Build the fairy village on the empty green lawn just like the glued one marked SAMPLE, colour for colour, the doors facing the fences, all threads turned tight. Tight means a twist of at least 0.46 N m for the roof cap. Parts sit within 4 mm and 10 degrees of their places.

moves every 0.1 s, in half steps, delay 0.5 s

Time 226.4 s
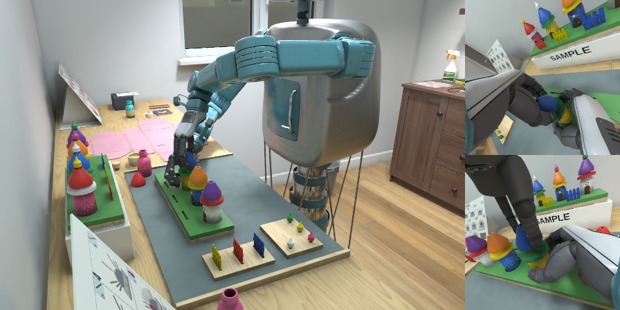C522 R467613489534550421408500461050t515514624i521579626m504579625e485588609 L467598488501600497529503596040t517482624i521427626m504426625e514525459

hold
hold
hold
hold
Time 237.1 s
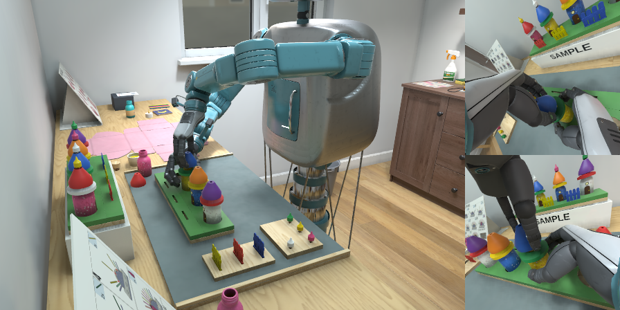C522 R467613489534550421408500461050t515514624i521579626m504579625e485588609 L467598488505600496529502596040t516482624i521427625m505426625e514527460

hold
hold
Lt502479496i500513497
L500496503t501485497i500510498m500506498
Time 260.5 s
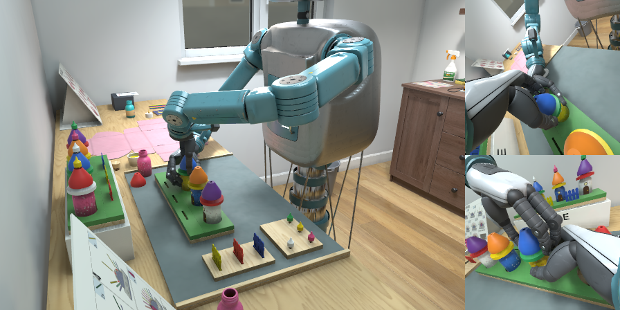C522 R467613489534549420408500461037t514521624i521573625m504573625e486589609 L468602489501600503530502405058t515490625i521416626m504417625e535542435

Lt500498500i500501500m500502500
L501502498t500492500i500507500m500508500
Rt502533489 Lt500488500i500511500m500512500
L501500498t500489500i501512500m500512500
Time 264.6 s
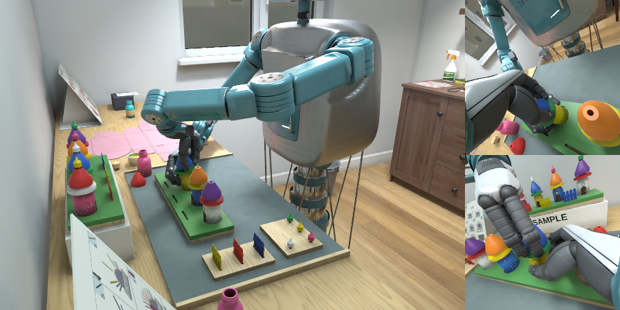C522 R467613490533549419407501463036t518522624i520574625m504573625e486589610 L469601488503600503463504407029t515476624i521436624m505426626e522544449

Lt495486496i500501500m499514495
hold
Rt493531489 Lt496487497i500505499
hold
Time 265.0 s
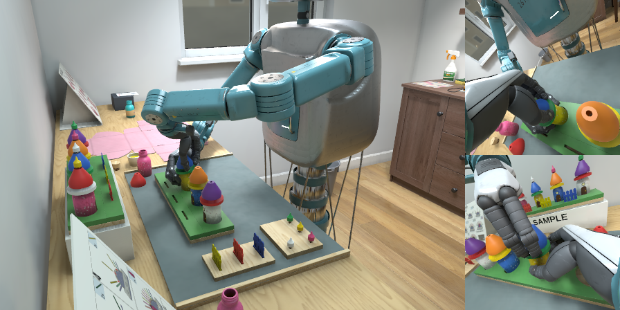C522 R467613490533549419407501463036t517522624i520573625m504573625e486589609 L470601488504600503463505407028t515475624i521438624m506427626e522544449

L493502502499496502500t498493499i500501500m500508498
L487504502500492503500t500500499i500497501m501500500
L487504502500490503500t500501500i500496501m500499500
L489504501499490502500t499502500i500496501m500498500
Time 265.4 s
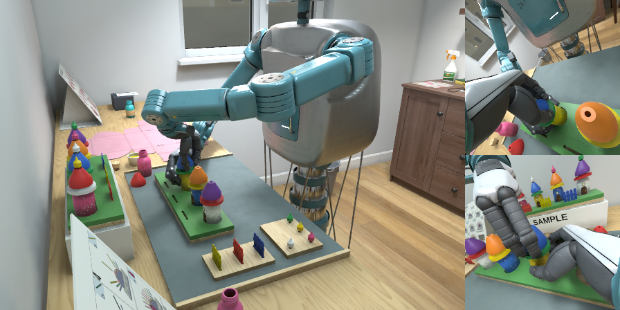C522 R467613490533549419407501463036t516522624i520573625m504573625e486589609 L470601488504600503462505408027t514475624i521440624m504426626e522544449

Lt498503500i500496500m500499499
Lt498504500i499495500m500498499
L492502501502492501500t499510500i499484501m500494499
L492500501502484501500t500514501i499474501m499488499
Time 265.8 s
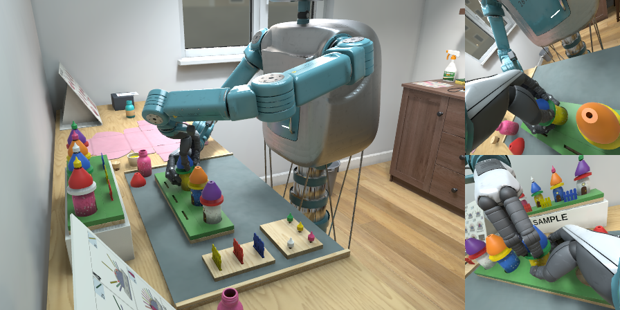C522 R467613490533549419407501463036t515522624i520574625m504574625e486589610 L470601489504600503465504406028t516475623i521440624m505425627e523545448

L493500499500470503500t501513500i499472499m499489499
L496504499500452503500t501508500i500484499m499496499
Rt500532490i500480494m500489497 L497504500500444503500i500498500
L497504500502448501500i500506501m500501500e541498461
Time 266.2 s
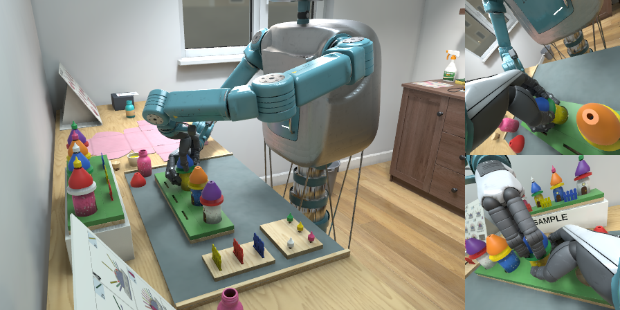C522 R467613490533549420407501462037t514522623i520573625m504574625e485589610 L469601489503600503468504405039t514480624i521432624m505421626e523545448

L497502500502464501500
Rt501532490
L500502500500496500500
hold
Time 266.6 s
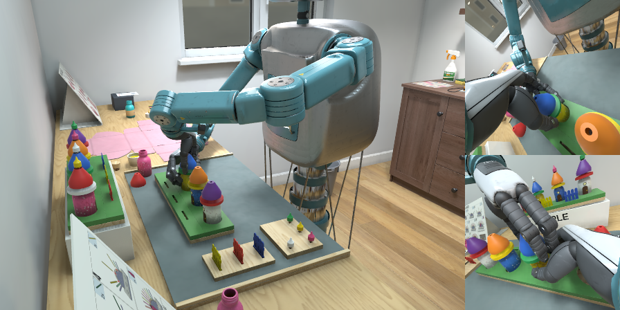C522 R468613490533549420408501462037t511521623i521572625m504574625e486589609 L468601489501600504497504400069t515493624i521407624m504412625e530546441

Rt502532490
hold
hold
L498502499
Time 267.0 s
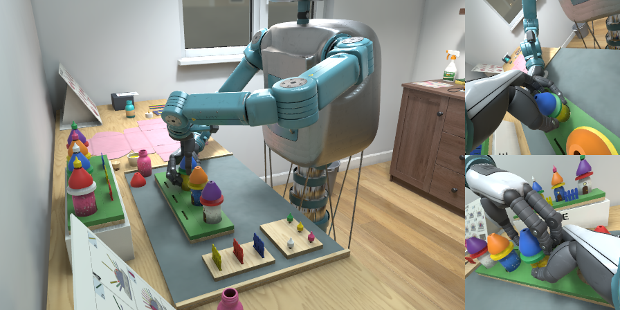C522 R467613490533549420407501462037t511521623i522572625m504573625e486589609 L468602489500600504513504401066t515494624i521412625m504412625e533545438

Rt503532490
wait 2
L500500503t500493500i501506500m500506500
L502500504t500488500i501512500m500511500
Rt504533490 L503500503t500487500i500513500m500512500
Lt500489500i500512500m500512500
L500500500t500503500i500512500m500512500
Lt501497500i500503500m500500499
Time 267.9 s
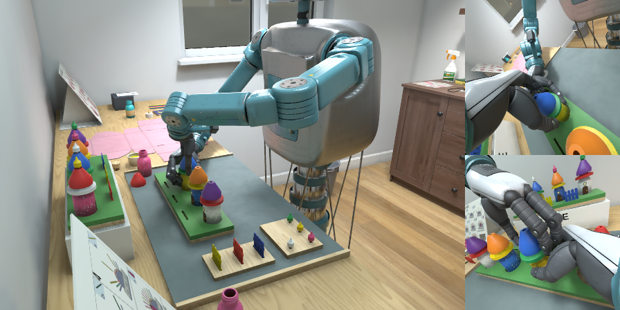C522 R467613490533549420408500462037t512521623i522572625m504573625e486589609 L468602489500600504513504401066t515493624i521413625m504412625e533545438

Lt502481497i499508498m500502499
Lt503467492i499513496m500504498
Lt503467491i499518495m500508498
Lt504466490i499522494m501513497
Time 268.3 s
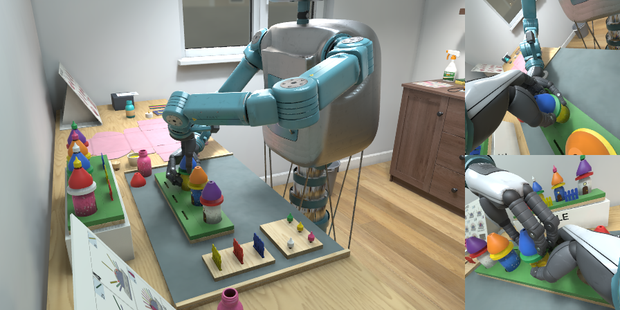C522 R467613490533549420408500462037t513521624i522572625m504573625e486589609 L468602489499600504513504401042t515483624i521426626m504425625e533545438

Rt504533490 Lt504468490m501514496
hold
Lt504470492i499520495m501512497
Lt504469491i499521494m501513496
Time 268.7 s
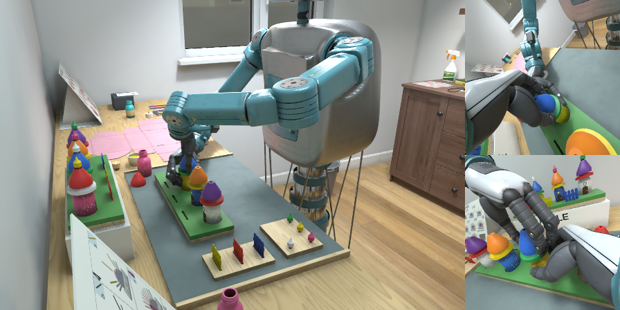C522 R467613490533550420408500462037t514520624i522572625m504573625e486589609 L468602489500600504513504401040t514481624i521427626m504425625e533545438

L500500500500508500500t505467490
L500500500501516498500t504473493i498517496m500511497
L500500500501518498500t503476494i498515496m500510497
L500500500500518500500t503474494i498516496
L500500500500520500500t502471492i499519495m501510497
L500500500500520500500t501468490i499521494m501511496
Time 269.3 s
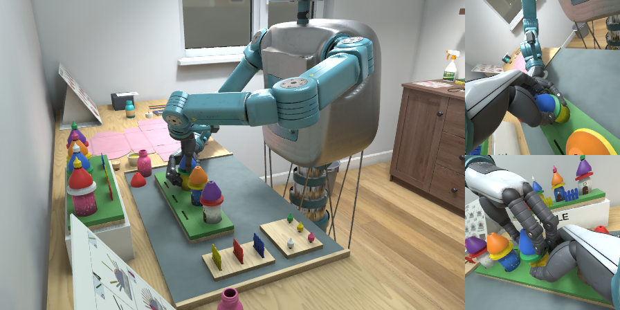C522 R467613490533550420408500462037t514520624i522572625m504573625e486589609 L468602489499600504513504401040t514481624i522427626m504425626e533545438

Lt501466490i499522494m501512497
Lt500467490
hold
hold
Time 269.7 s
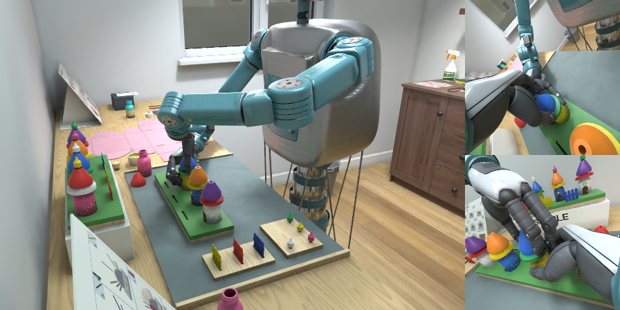C522 R467613490533550420407500462037t515520624i522572625m504572625e486590609 L468602489500600504500504400040t517482624i521427626m503426625e530546441

L500502500498510499500
L500502500498518499500t499466490i500521494
L500500500500520500500
L500500500501518498500
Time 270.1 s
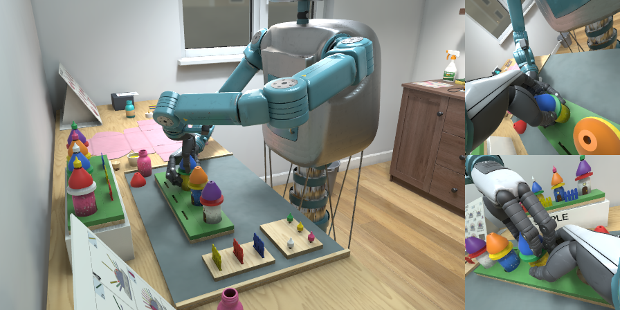C522 R467613490533550420407500462037t516520624i522571625m504572624e486590609 L468602489500600504493504400039t518481624i520428625m503427626e529546442

R498500499 L500502500501512498500t497467490m502512496
hold
Rt502534489i498481495m501492498
L500502500500502500500
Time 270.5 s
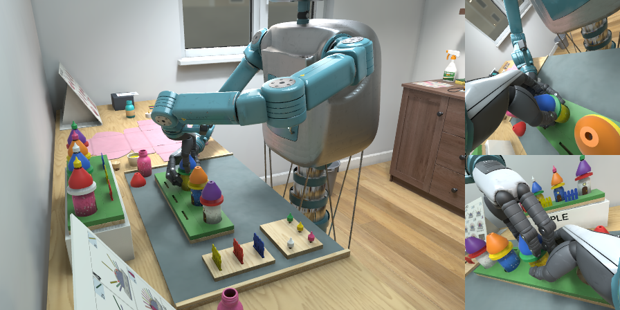C522 R467613490533550420407500462037t516520624i522571625m504572624e486590609 L468602489501600504486504401039t518481624i520428625m503426626e527546444

hold
L499502502500506500500
L500502500500514500500t496468489
L500502500500520500500e484492515
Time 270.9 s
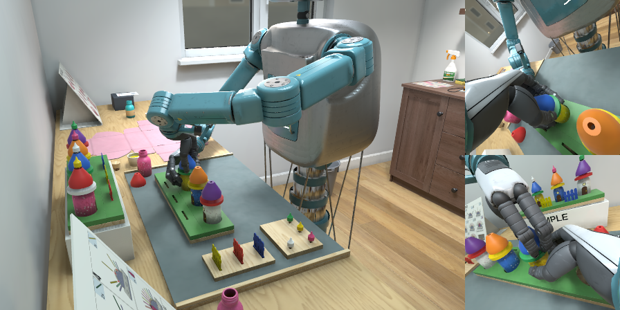C522 R467613490532550419407500463037t517520624i522571625m504572624e486590609 L468602489502600504480504402039t518481624i520428625m504426626e526546445

L500502500501520498500
L499502502501516498500
Rt499534489 L500502503500510500500
hold
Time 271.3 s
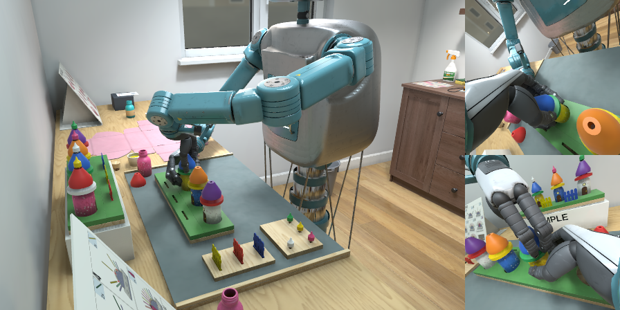C522 R467613490532550419407500463037t517520624i520572625m505572624e486590609 L468601489502600504477504403039t517481624i520428625m504426626e525546446

Lt495468490i500519494m501513495
L500502500
hold
L500502500501508498500
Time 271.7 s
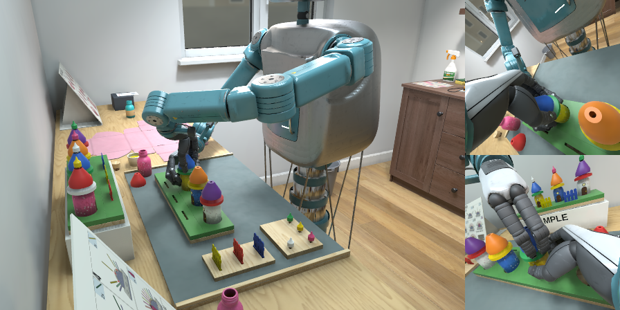C522 R467613490532550419407500463036t518520624i520572625m505571624e486590609 L468601489503600504467505406038t517481624i520429625m504426626e522545449

Rt498534489i500481495 L500502500501512498500
L499502502500514500500
L499502502500514500500t494468490i500518495
hold
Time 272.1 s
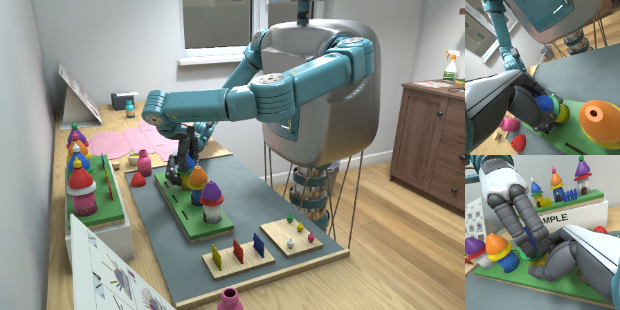C522 R467613490532550419407500463036t518520624i520572625m505571624e487590609 L468601489502600503466504406038t517481624i520430625m504426626e522545449

Rt497533489 Lt496469490i500513496m501514495
hold
hold
Rt496533489 L498500499500500500500
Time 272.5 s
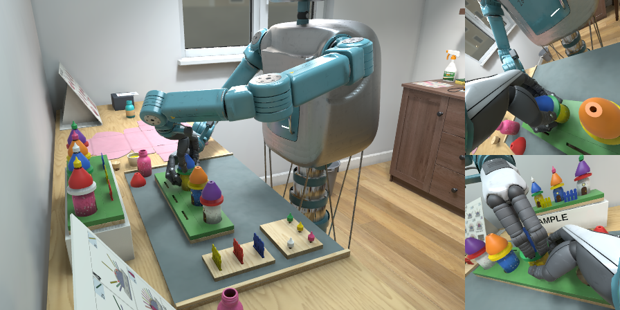C522 R467613490532550419407500463036t518520624i520572625m505571624e486590609 L468601489503600503461504408037t516481624i521431625m504426626e521545451

hold
hold
hold
L500500500500500500500
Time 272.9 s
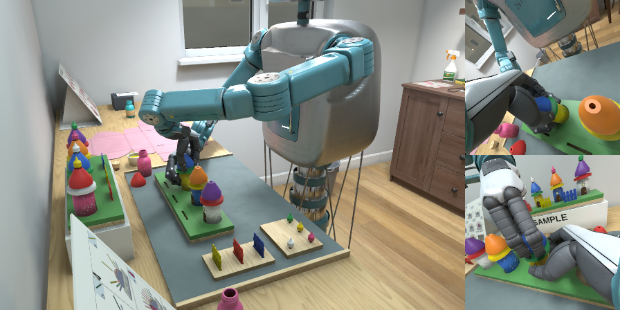C522 R467613490532550419407500463036t518521624i520572625m505572625e486590609 L469601489503600503458504409034t514479624i522434624m504426625e520545451

Rt495533489
hold
L497500500t499471491
hold
L496500502502498501500t499485497i499506499m500508498
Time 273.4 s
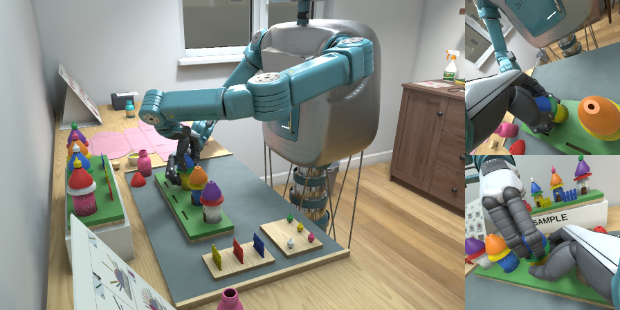C522 R467613490532549419407500463036t518520624i520572625m505572625e486590609 L469601488503600502459504409034t513479624i522434624m504426625e521545451

L495502503502494501500t499500500i500501500m500501500
L493502505502492501500t500501500i500499500m500499500
L495502503502490501500t499501500i500499500m500498500
L496500502502490501500t499501500i500498500m500498500
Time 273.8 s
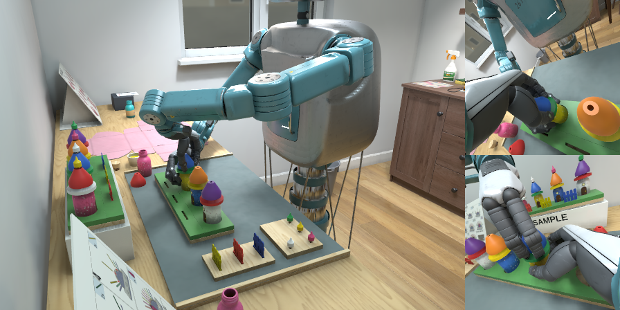C522 R467613490532549419407500463036t517520624i520572625m505572625e486590609 L469601488504600502459503409033t513478624i522434624m504425625e521544451

L497500500502490501500t498501500i500498500m500498500
L497500500502482501500t499508500i499489500m500492500
L497500500499470502500t500511500i499484500m500492500
L498500499499462502500t501510500i498484500m500495500
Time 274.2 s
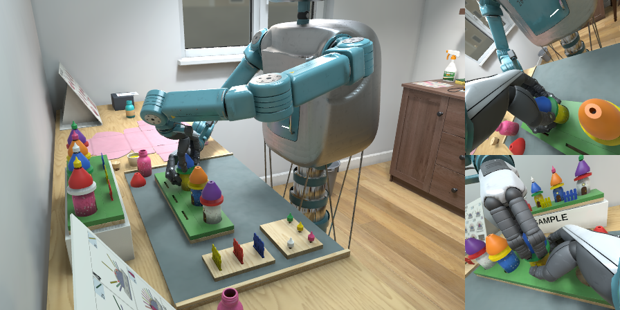C522 R467613490533549419407501463036t515521624i520572625m505572625e486589609 L469601489503600503464504407039t515481624i522431625m504424625e522545450

L500500500500462500500t501503500i499494500
L500500500500472500500t501499500i500501500
hold
Lt500498500
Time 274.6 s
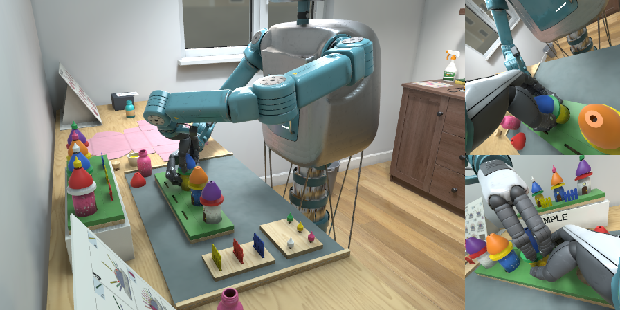C522 R467613490533549420407500462037t513521624i521572625m505573625e486590609 L468601489502600503476504403054t514488624i522421625m504417626e525545446

hold
Lm500501499
Lt500497500i500504500m500503499
L496502499t500491500i500509500m500508500
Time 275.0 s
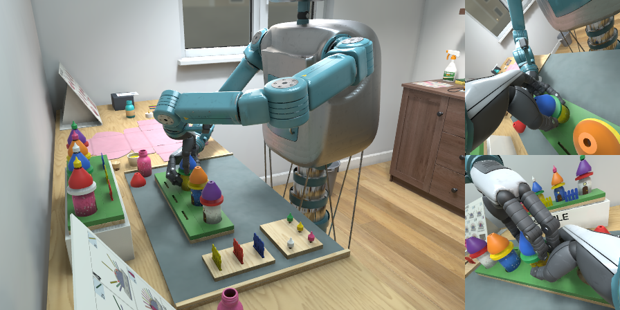C522 R467613490533549420407500462037t513521624i521572625m505573625e486590609 L468601489501600503496503400061t515491624i521415625m504416626e529546441

Lt500488500i500513500m500511500
Rt501533489 Lt500489500i500512500m500511500
Lt500498500m500511500
Lt501490498i499505499m500501499
Lt502476494i499511497m500503498
Lt503466490i499517495m500506497
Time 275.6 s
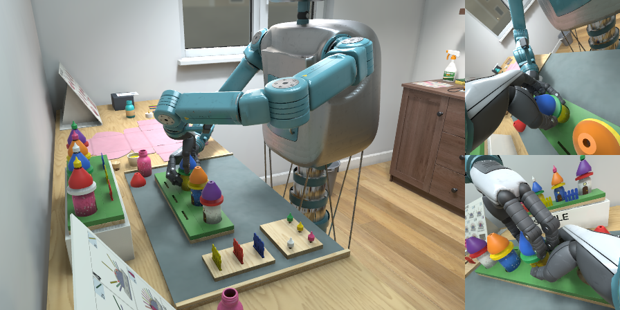C522 R467613490533549420407500462037t513521624i521572625m505573625e486590609 L468601489501600503495503400048t515485624i521422625m504421625e529546442

Lt503469491i499519495m500509497
Rt502533489 L497500500t503468491i499522494m501512497
hold
hold
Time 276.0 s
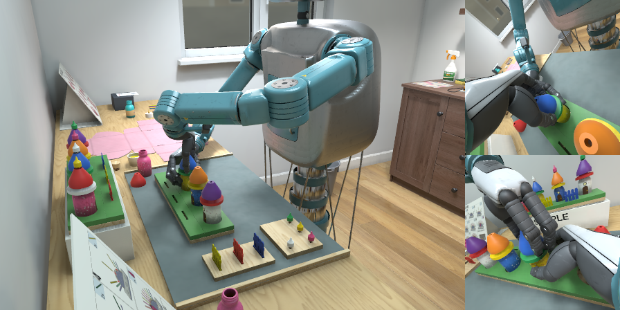C522 R467613489533549420407500462037t513521624i521572625m505573625e486590609 L468601489501600503495503400041t515483624i521427625m504426625e529546442

hold
L500500500500508500500
L498500499500520500500e486494514
Rt503533489m500490498 L497500500500526500500
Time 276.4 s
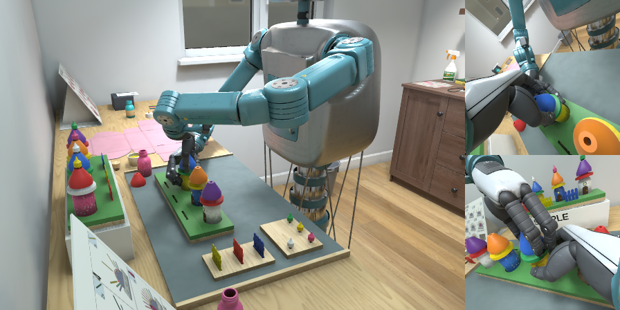C522 R467613490533549420408500462037t513521624i521572625m505573625e486589609 L468601489501600503495503400039t515481624i521427625m504426625e529546442

L499500502500526500500
L500500500501526498500t499467490
L500500500501524498500
L500500500500516500500
L502502501500508500500t496468490
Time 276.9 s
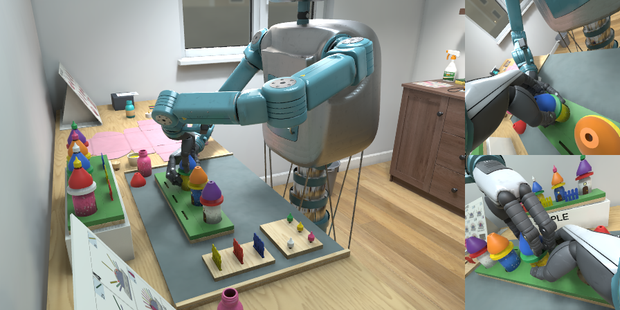C522 R467613489533550420408500462037t514521624i521572625m505573625e486590609 L468601489501600503487503401039t517481624i521427625m504426625e526545444

hold
hold
Lt494468490
L500500500500506500500
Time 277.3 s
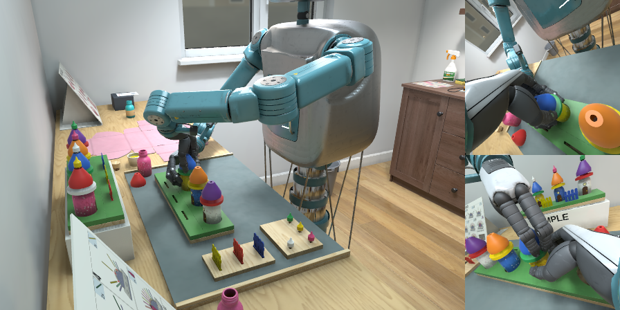C522 R467613489533550419407500462037t516520624i521572625m504572625e486590609 L468601489502600503471504404038t520481624i520427625m504427625e523545448

L500500500500514500500
L500502500500520500500
L500502503501522498500t493468490i501521494
L502502501501518498500
hold
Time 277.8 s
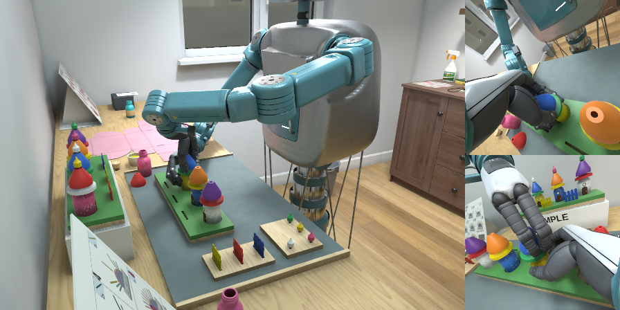C522 R467613489532550419407500463037t516520624i521572625m504572625e487590609 L468601489502600503469503405038t519481624i520427625m504427625e523545448

Lt491468490
hold
hold
L499502502500508500500
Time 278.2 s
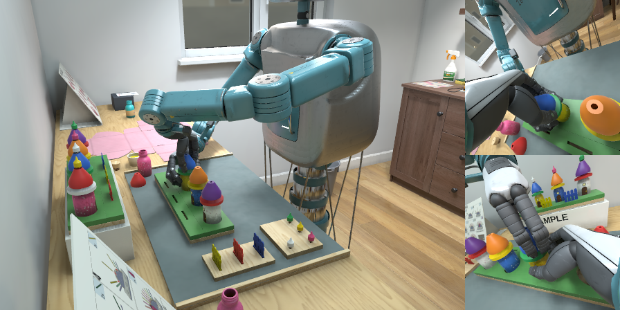C522 R467613489532550419407500463037t517520624i520572625m504572625e487590609 L468601489503600503458504409038t519481624i521428625m504427625e520545452

Rt498534488m500493498 L499502502500514500500
Lt490468490i499520495
hold
hold
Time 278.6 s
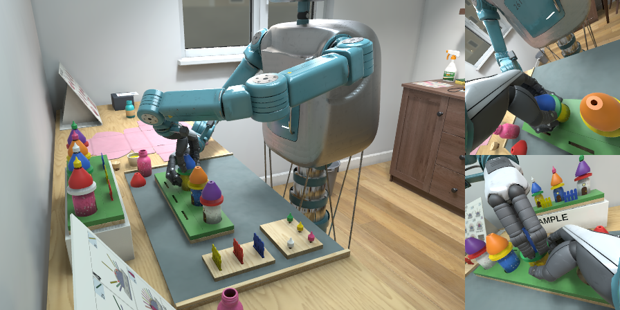C522 R467613489532550419407500463036t517520624i520572625m504572625e487590609 L468601489503600503457504410038t519481624i522428625m504427625e520545452

L500502500502510501500
L500502500502516501500
hold
Lt490468489
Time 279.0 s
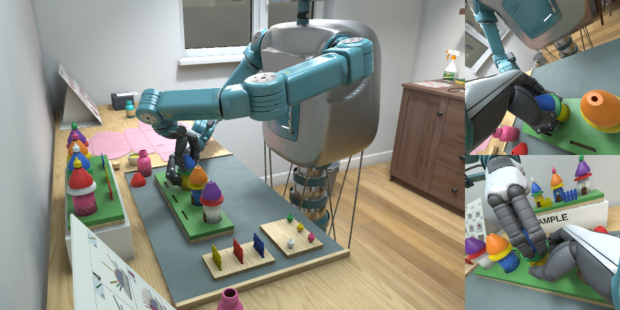C522 R467613489532549419407500463036t517520624i520572625m504572624e487590609 L468601489503600502453503412038t518481624i521428625m504427625e519545454

hold
Rt496534488m501493499
hold
R499500502t497518496i500491498m501496500 L500502500501500498500t489468489
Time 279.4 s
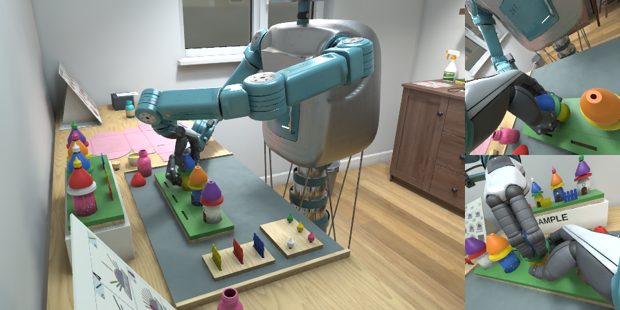C522 R467613489532549419407500463036t517520624i520572625m504572624e487590609 L468601489502600503448503414038t518480624i521428625m504427625e518545455

R499496502t501500500i500499500m500499500 L500504500501490498500
R499494502t500499500i500501500m500501500 L500504500500482500500e511494481
R500492500t499499500i500502500m500501500 L500504500500478500500t496470490m502514495
Rt499499500i500502500m500502500 L498504499500482500500t503472492m501516495
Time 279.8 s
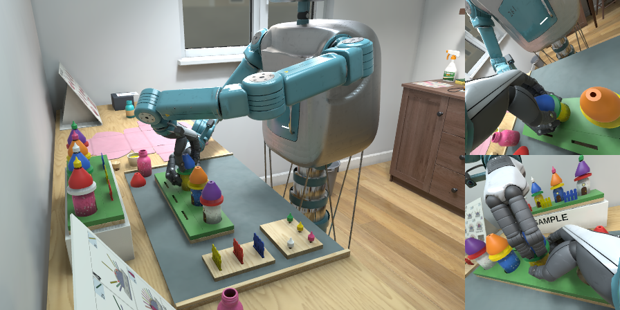C522 R467613489532549419407500463036t517520624i520572625m504572624e487590609 L468601489502600503448503415038t517480624i521428625m504426625e518545455

Rt499498500i500502500m500502500 Lt508473493i499518495m500517495
R497498503t499491500i500509500m500509500 Lt510472493
R498496506t499490500i501512500m500512500 Lt511471492
R493488518t499492499i501508500m500509500
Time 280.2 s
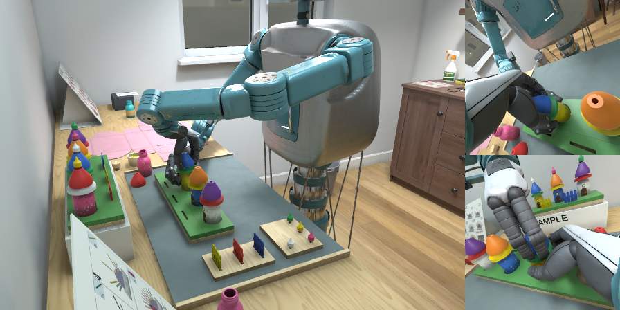C522 R467612490532550419407500463040t518518625i520574625m504574625e486590609 L468601489502600503458504409037t503478622i522429625m505423626e520544452

R485478537m501503500 Lt511470492i498516495
R471468556506500502500t499499500
R456460567516500506500 Lt510469491
R440460567534500513500
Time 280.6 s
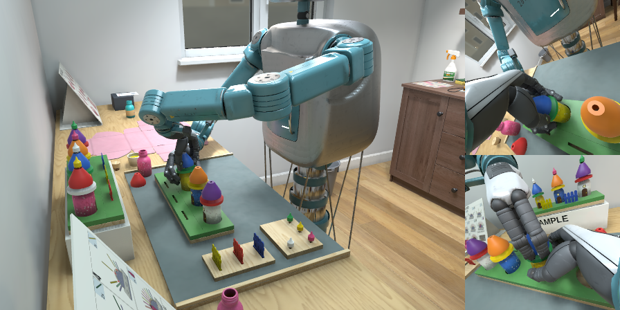C522 R467611490533550420407500462056t517511625i520582625m503582625e485589610 L468601489503600504462504408037t505479623i523430625m505424626e521544451

R424466559554500523500e423400513
R415472551569500527500 Lt508468491i498517495m499514496
R412474548573500528500
R416476547573500528500
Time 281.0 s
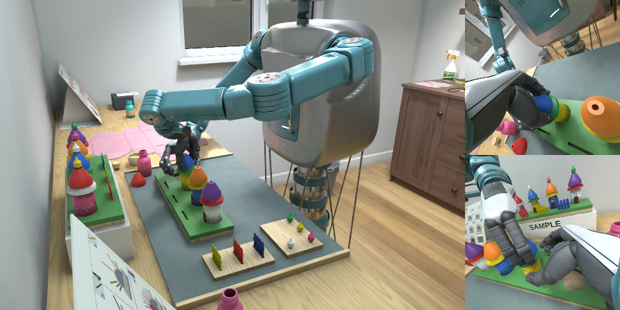C522 R461605501531554422407500463063t516508624i521585625m504586625e480583619 L468601489502600504461504408038t510480624i523430625m505425625e521544451

R420478545569498527500
R431482538559500524500
R446486530546500520500e482454459
R466492518529500512500
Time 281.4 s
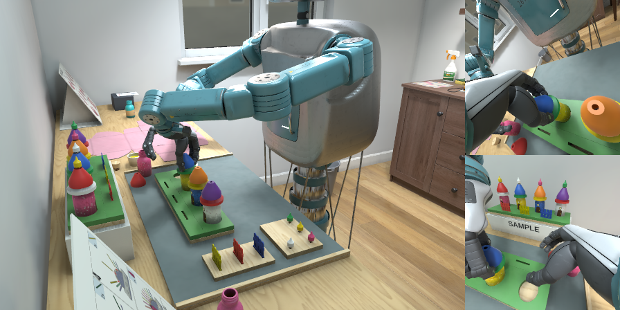C522 R444601513518586453407500463062t515508624i521585625m504585625e466563618 L468601489502600504461504408038t512481624i523430625m504426625e521544451

R484496507513500506500
Lt506467490i498518495m501512496
hold
hold
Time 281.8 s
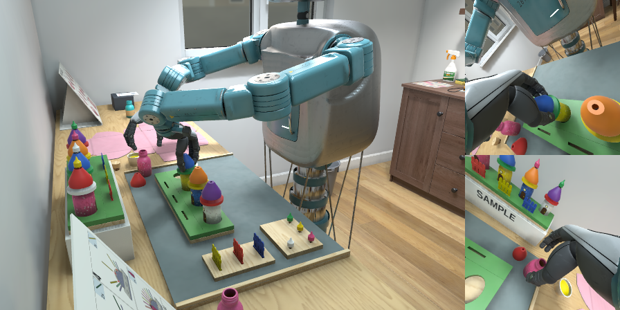C522 R429597523502600493407500462062t515508624i521585625m504585625e460551609 L468601489502600504461504408038t513481624i522429625m504426625e521544451

hold
hold
R501502498
R501504498
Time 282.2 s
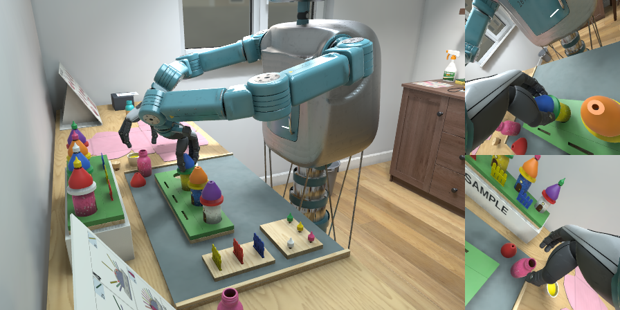C522 R427597524500600499407499462062t515508624i521585625m504585625e460549607 L468601489502600504461504408038t514481624i522429625m504426625e521544451

hold
hold
hold
L500502497500492500500
L501502498500482500500
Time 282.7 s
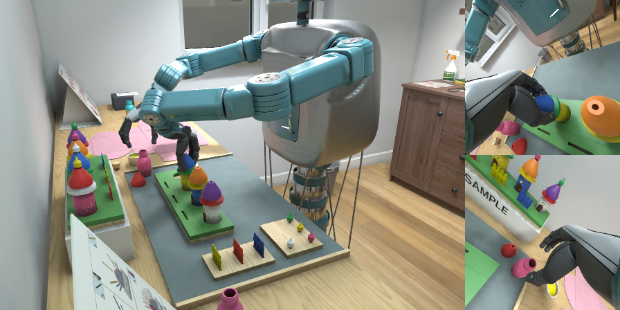C522 R427597524500600499407499462062t515508624i521585625m504585625e460550607 L468601489502600504461504408038t515481624i522429625m504426625e521544451

L501502498500474500500
L498502499500470500500
L498500499500466500500
L498500499500466500500
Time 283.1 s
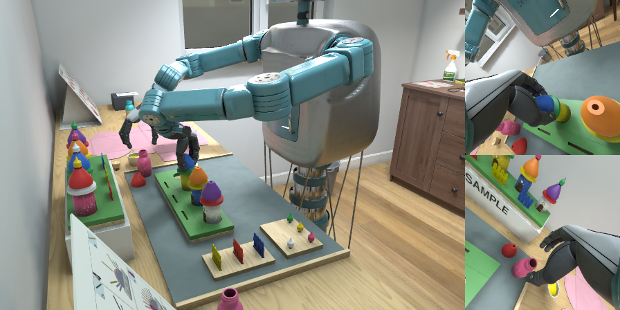C522 R427597524500600499407499462062t515508624i521585625m504585625e460550607 L468601489502600504463504407038t515481624i522429625m504426625e521545450

L500500500500466500500
L500500500500468500500
L500500500500474500500
L500500500500480500500
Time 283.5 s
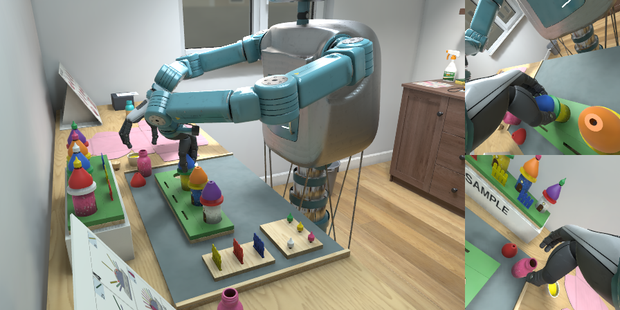C522 R427597524500600499407499462062t515508624i521585625m504585625e460550607 L468601489502600504483504402038t516481624i522429625m504427625e526545445

hold
L500500500502496501500
hold
hold
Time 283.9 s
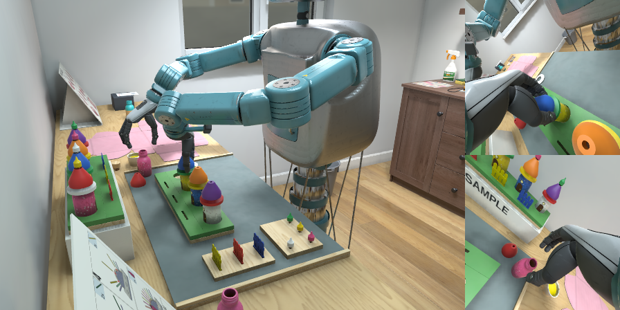C522 R427597524500600499407499462062t515508624i521585625m504585625e460550607 L468601489501600504505504400038t516481624i522429625m504427625e531545440

Lt502475494i499514497m500509498
Lt501491499i499505499m500503499
Lt500501500i500499500m500499500
Lt500501500i500499500m500499500
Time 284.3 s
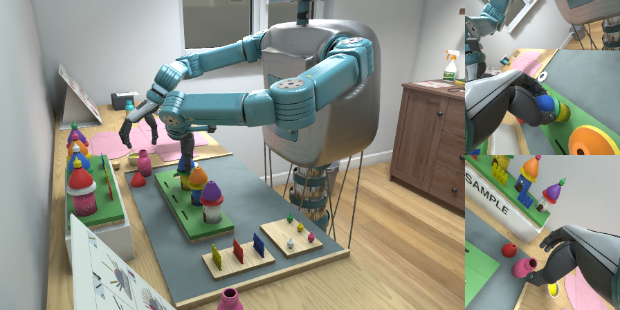C522 R427597524500600499407499462062t515508624i521585625m504585625e460550607 L468601489500600504510504401038t516481624i522429625m504427625e532546439

L498498499t500501500i500498500m500498500
Lt500501500i500498500m500498500
L500496500t500505500i500494500m500494500
L502490501t500509500i500490500m500490500
L500466500t500507500m500493500e498476496
